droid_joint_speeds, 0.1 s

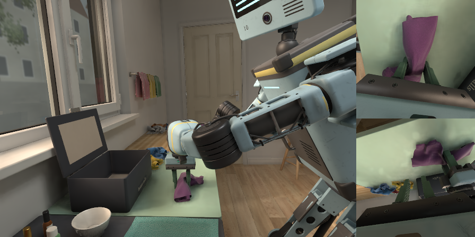R joints 57 24 -53 137 8 -112 59, 429 -111 121, 62 1 -79, -1 100 0, 30. L joints 94 12 -86 82 69 -86 -20, 496 12 16, -1 0 -100, 100 0 -1, 39. Torso joints 409. Base. Camera 390 794 389, 14 -98 -14, -99 -13 -5

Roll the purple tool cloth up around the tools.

[0.00, 0.00, 0.00, 0.00, 0.00, 0.00, 0.00, 0.73, 0.00, 0.01, 0.00, 0.02, 0.00, 0.00, 0.00, 0.67, 0.000, 0.000, 0.000, 0.00]
